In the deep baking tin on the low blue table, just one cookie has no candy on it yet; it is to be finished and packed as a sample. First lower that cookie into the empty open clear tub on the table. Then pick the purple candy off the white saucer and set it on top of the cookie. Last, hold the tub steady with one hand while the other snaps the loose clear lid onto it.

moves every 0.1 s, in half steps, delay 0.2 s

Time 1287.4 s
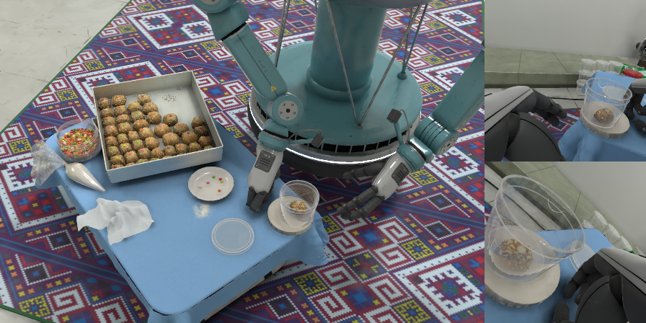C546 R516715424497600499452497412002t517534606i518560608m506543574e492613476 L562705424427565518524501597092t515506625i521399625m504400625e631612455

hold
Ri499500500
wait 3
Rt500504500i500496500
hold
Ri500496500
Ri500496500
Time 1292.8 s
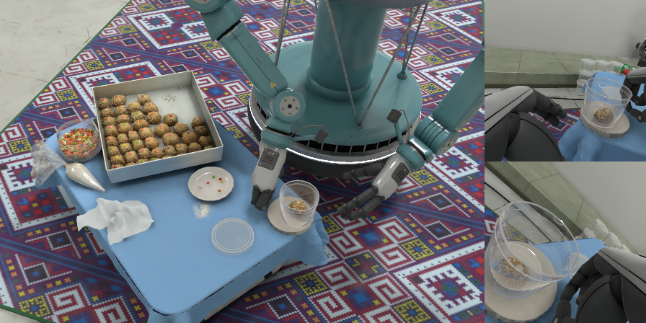C546 R518711420496600499457497410000t517539606i519554608m506543569e488612474 L562705424427566518524501597092t515506625i521399625m504400625e631612455

R505500494
R504502495
R503504498
R500504500
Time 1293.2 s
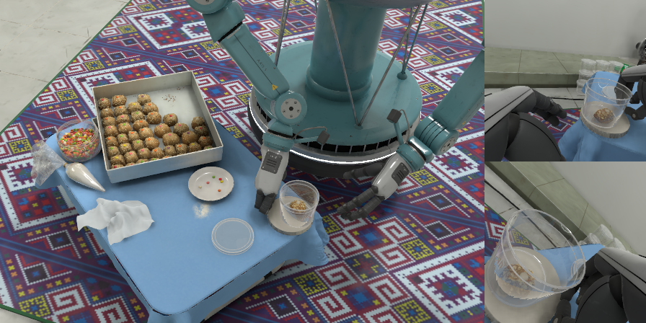C546 R519711419496600499460497408000t517539606i519554608m506543569e489612473 L562705424427566518524501597092t515506625i521399625m504400625e631612455

R498504501
hold
hold
hold
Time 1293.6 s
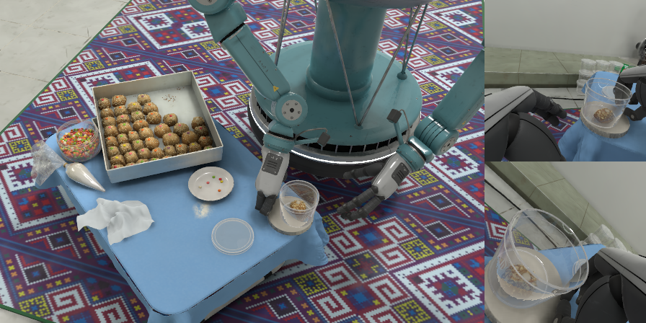C546 R519712418496600499460497408000t517539606i519554608m506543569e490612472 L562705424427566518524501597092t515506625i521399625m504400625e631612455

R500502500
R500506500
hold
hold
hold
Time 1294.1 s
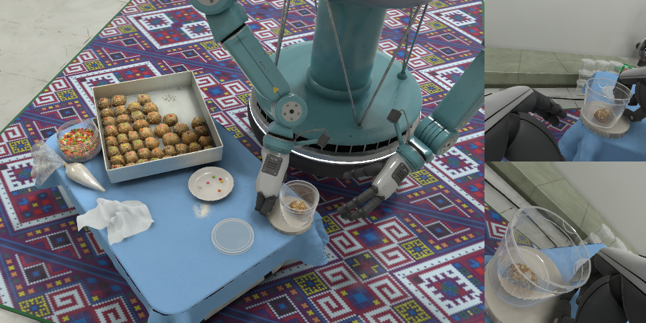C546 R519712418496600499460497408000t517539606i519554608m506543569e491612472 L562705424427566518524501597092t515506625i521399625m504400625e631612455

hold
hold
hold
hold
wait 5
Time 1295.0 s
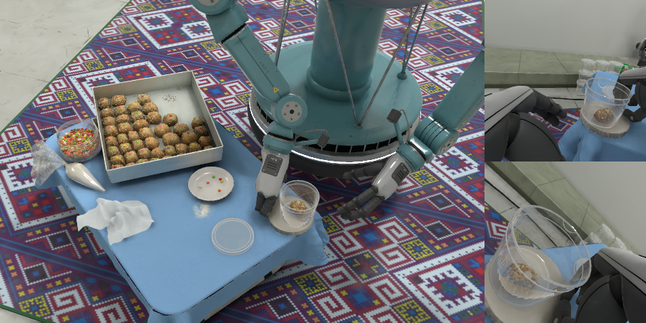C546 R519712418497600499460497408000t517539606i519554608m506543569e491612472 L562705424427566518524501597092t515506625i521399625m504400625e631612455

hold
hold
hold
hold
R500502500
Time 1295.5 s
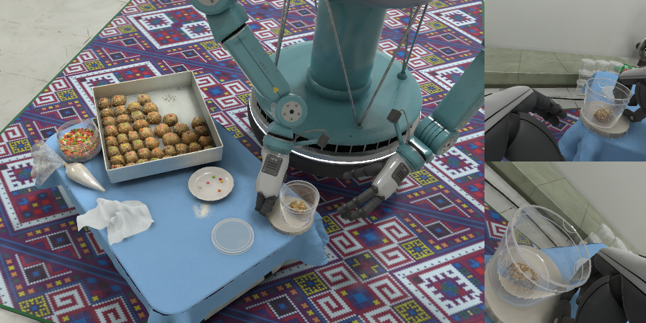C546 R519712418496600499460497408000t517539606i519554608m506543569e491612472 L562705424427566518524501597092t515506625i521399625m504400625e631612455

hold
hold
hold
hold
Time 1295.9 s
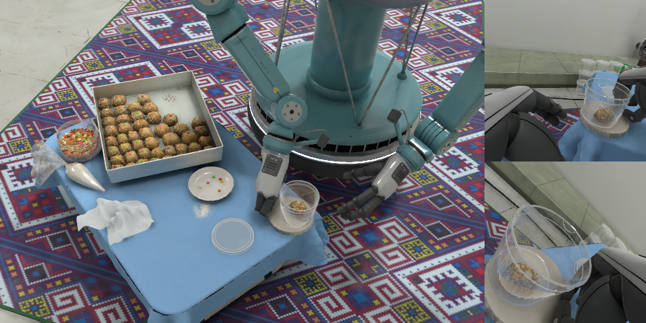C546 R519712418496600499460497408000t517539606i519554607m506543569e491612472 L562705424427566518524501597092t515506625i521399625m504400625e631612455

Rt501500500i500499499
Rt500499500i500499500
Ri500501500
Rt500498500i500502500
Rt500498500i500503500
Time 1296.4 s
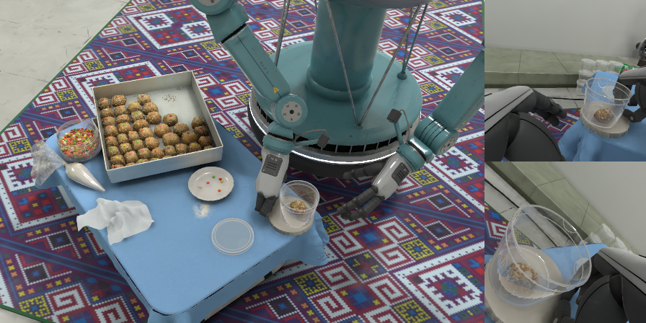C546 R519712418497600499460497408000t518538606i519554607m506543569e491612472 L562705424427566518524501597092t515506625i521399625m504400625e631612455

Rt500497500i500503500
Rt500499500i499503501
Ri499503501
hold
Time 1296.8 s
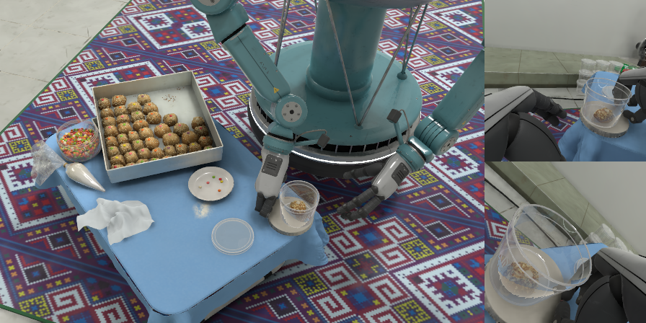C546 R519712418497600499460497408000t517536606i519556607m506543569e491612472 L562705424427566518524501597092t515506625i521399625m504400625e631612455

R500500500
hold
hold
hold
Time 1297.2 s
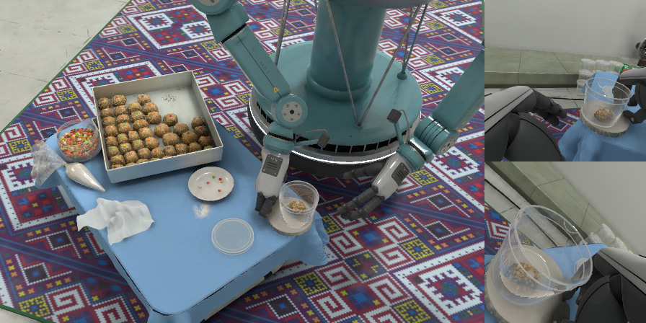C546 R519712418497600499460497408000t517536606i518558607m506543569e491612472 L562705424427566518524501597092t515506625i521399625m504400625e631612455

hold
hold
hold
hold
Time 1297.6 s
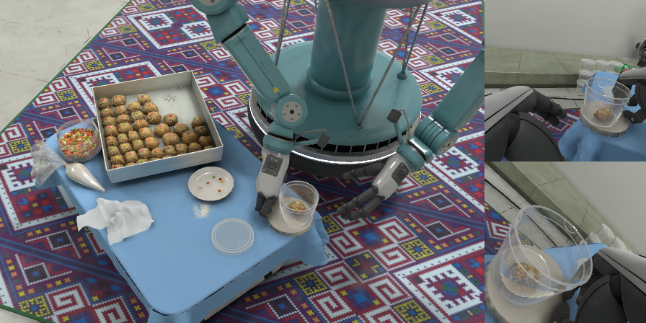C546 R519712418497600499460497408000t517536606i518558608m506543569e491612472 L562705424427566518524501597092t515506625i521399625m504400625e631612455

hold
Ri500499500
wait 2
R500500500500498500500
R500498500
R500496500500498500500
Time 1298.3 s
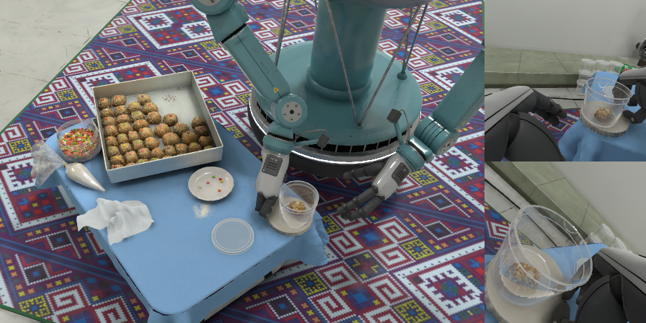C546 R519712418496600499460497408000t517536606i518558607m506543569e491612472 L562705424427566518524501597092t515506625i521399625m504400625e631612455

R502494499i500501500m500500502
R500492500t500499500
R500490500m500500502
R497490502i500501500m500500502
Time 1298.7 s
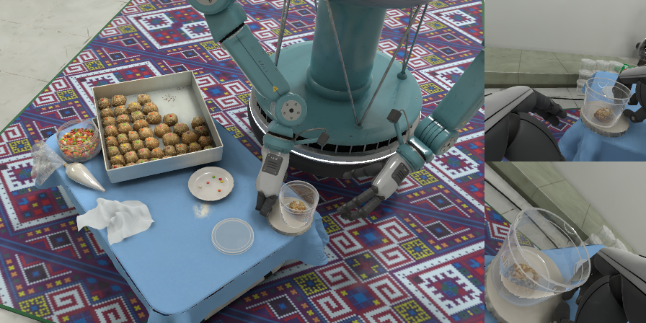C546 R520711418497600499461497408000t517536606i518558608m506543571e490612473 L562705424427565518524501597092t515506625i521399625m504400625e631612455

R497490502m500500502
R494490502t500500501m500500502
R494492502m500501502
R494496502
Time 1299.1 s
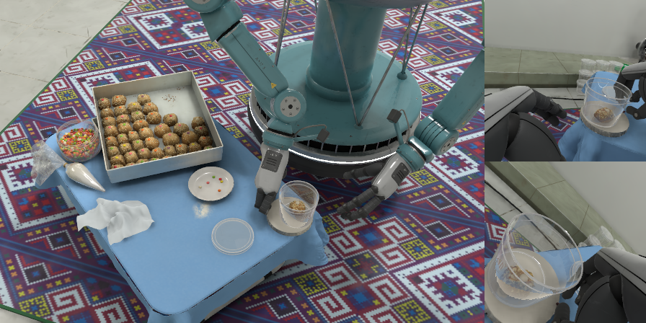C546 R519709419497600499461497408001t517535606i518559608m506543573e487611474 L562705424427566518524501597092t515506625i521399625m504400625e631612455

R497500502
hold
hold
hold
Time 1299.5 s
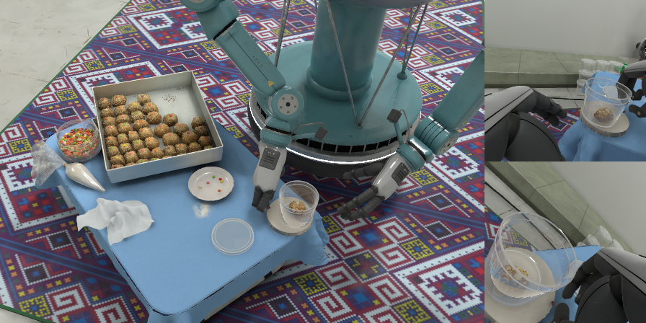C546 R518708419496600499461497408002t518535607i518559608m506544574e486611474 L562705424427566518524501597092t515506625i521399625m504400625e631612455

R494496502
R485492503500502497500
R476486508501506494500
R470482510501510494500e459492508
R465482510502518496500
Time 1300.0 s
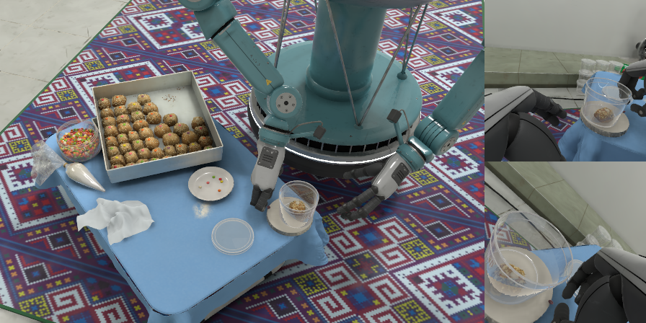C546 R516707420498600499460498408002t517535607i518559608m506544574e481611476 L562705424427566518524501597092t515506625i521399625m504400625e631612455

R467482509502524499500
R471484511502530499500
R474486509500532500500
R479490505500530500500
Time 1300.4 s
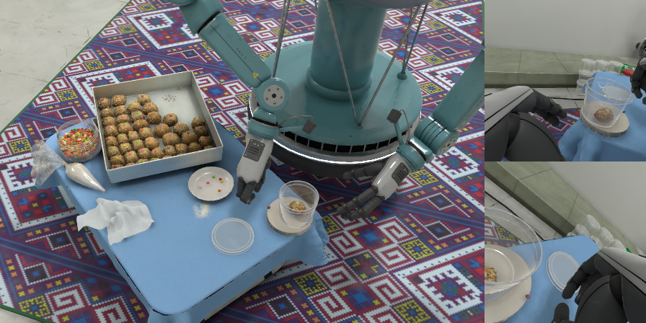C546 R509703422500600500448500415002t517535607i518559608m506544574e476610478 L562705424427565518524501597092t515506625i521399625m504400625e631612455

R485494503500526500500
R491496501500520500500
R494498502500514500500
hold
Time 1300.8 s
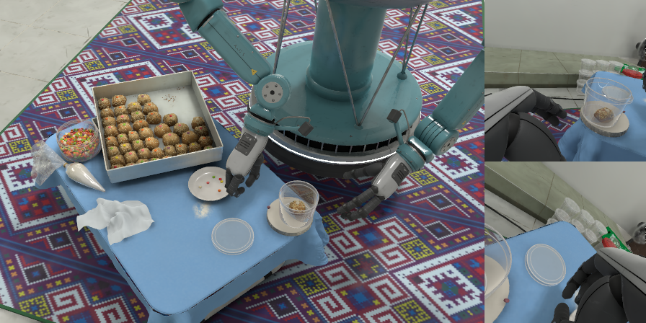C546 R505701423501600500431500428002t517535607i518559608m506544574e477610480 L562705424427566518524501597092t515506625i521399625m504400625e631612455

hold
R500500500
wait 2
Rt500496504i498504506
Rt500484514i497518516
Rt500470518i496535517
